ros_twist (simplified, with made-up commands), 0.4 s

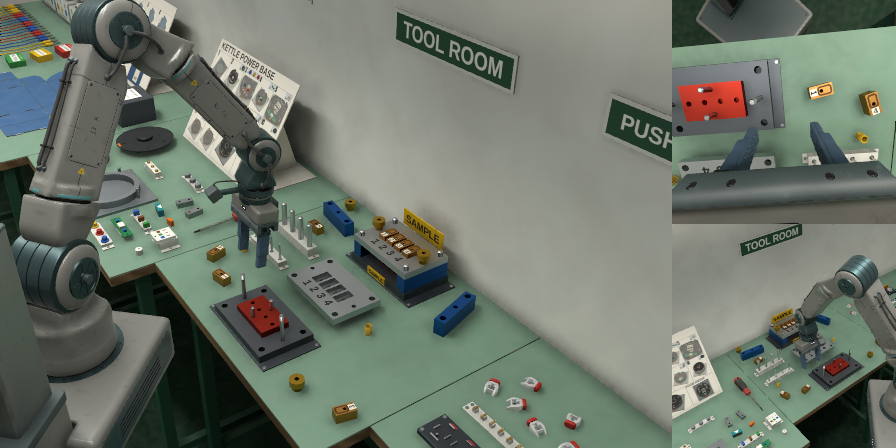R 396 -213 95, -9 9 -99, 72 70 0, 64. Base. Camera -789 -606 943, 83 15 -53, 18 -98 0

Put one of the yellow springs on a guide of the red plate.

twist: {linear: {x: 0.206, y: 0.098, z: -0.060}, angular: {x: -0.15, y: -0.15, z: 0.00}}
gripper: {position: 0.030}
cmd_vel: {linear: {x: 0.000, y: 0.000}, angular: {z: 0.000}}
